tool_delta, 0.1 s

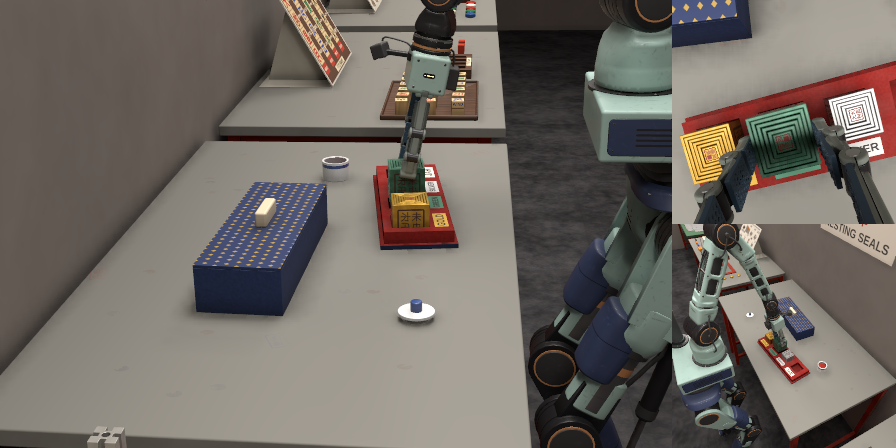R 105 509 1644, -20 98 0, 0 0 100, 57. Base. Camera 614, -1 35 94, 100 3 0

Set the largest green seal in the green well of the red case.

R500500501500500500491 B500500500
